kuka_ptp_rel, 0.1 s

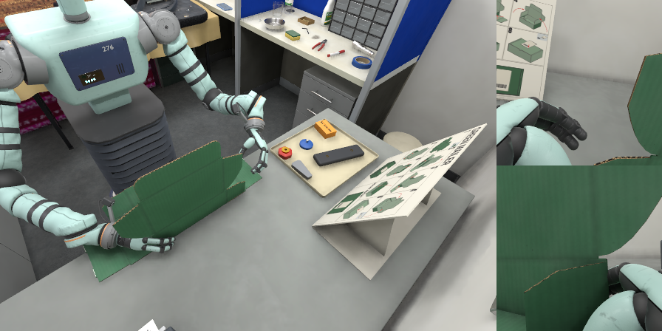R joints 34 34 -26 83 98 -27 7, 600 -103 835, 14 84 -53, 94 4 33, 55, tips 21 5 100, 18 73 106, 3 72 105. L joints 31 20 7 99 72 -75 60, 596 185 911, 18 -82 -54, -98 -21 0, 44, tips 13 -11 105, 18 -68 105, 3 -67 105. Torso joints 212. Base. Camera 969 -150 1484, -49 44 -75, 65 76 3

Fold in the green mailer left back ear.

R: PTP_REL {A1 -0.01, A2 0.02, A3 -0.02, A4 0.05, A5 -0.06, A6 0.03, A7 0.06}
R: GRIP(63.6)
L: PTP_REL {A1 2.64, A2 -0.65, A3 0.99, A4 -8.00, A5 3.20, A6 3.86, A7 -7.00}
L: GRIP(43.9)
